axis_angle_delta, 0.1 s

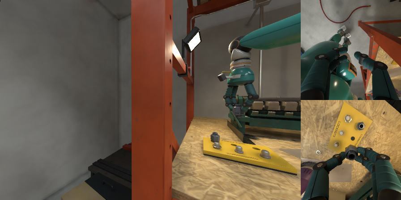R 596 -339 1070, 1 0 -100, 100 9 1, 20, tips 0 -19 145, 12 21 146, -12 16 146. L 255 148 1183, -7 -15 -99, 84 -54 2, 16, tips 0 17 145, 12 -16 147, -12 -16 146. Base. Camera 199 1 1105, 100 1 -1, 1 -100 0

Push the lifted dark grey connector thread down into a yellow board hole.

right position: 0.8 0.5 -4.7; rotation: 0.00 -0.08 1.00 6.0; gripper: 0.5; thumb: 0.0 1.8 -0.8; index: 0.0 -2.0 -0.8; middle: 0.0 -0.9 -0.3
left position: 0.0 0.0 0.0; thumb: 0.0 0.0 0.0; index: 0.0 0.0 0.0; middle: 0.0 0.1 0.0
base: 0.0 0.0 0.0
